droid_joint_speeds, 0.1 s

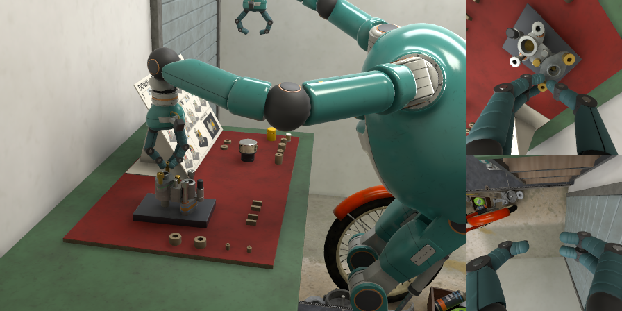R joints 111 85 -60 57 90 -112 -2, 540 -526 297, 1 0 -100, 100 1 1, 42, tips 0 -30 129, 12 29 130, -12 29 130. L joints 93 66 -51 71 -96 99 64, 609 347 133, 1 -1 -100, 78 63 0, 5, tips 0 12 145, 12 -7 144, -12 -13 146. Torso joints 394. Base. Camera 261 1387 610, 17 -91 -39, -98 -19 2

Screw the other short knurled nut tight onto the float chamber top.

[0.00, 0.00, 0.00, 0.02, 0.00, 0.00, 0.01, 0.67, 0.000, 0.000, 0.000, 0.000, 0.000, 0.000, 0.000, 0.000, 0.000, 0.02, 0.02, -0.05, 0.01, 0.00, -0.06, -2.21, 1.00, 0.000, 0.023, 0.009, 0.000, -0.014, 0.015, 0.000, 0.000, 0.000, 0.000, 0.000, 0.000, 0.00]
